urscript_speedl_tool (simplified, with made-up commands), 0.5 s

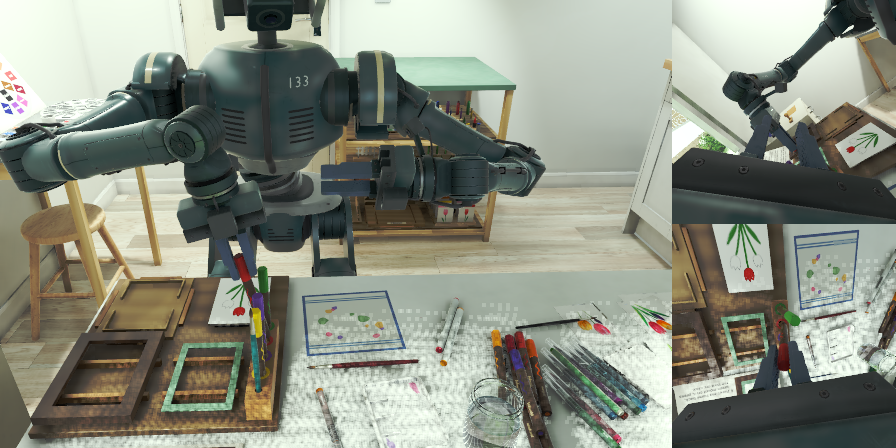R -136 411 623, 20 98 1, 96 -20 19, 15. L -11 303 697, -100 0 -4, -2 82 57, 34. Base. Camera 601, 0 48 88, 100 0 0

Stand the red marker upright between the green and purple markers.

right: speedl(in_tool([0.000, -0.005, 0.015, 0.00, 0.01, 0.04]), a=5)
right: rq_move(255)
left: speedl(in_tool([0.000, 0.000, 0.000, 0.00, 0.00, 0.00]), a=5)
left: rq_move(175)
set_base([0.000, 0.000, 0.000])
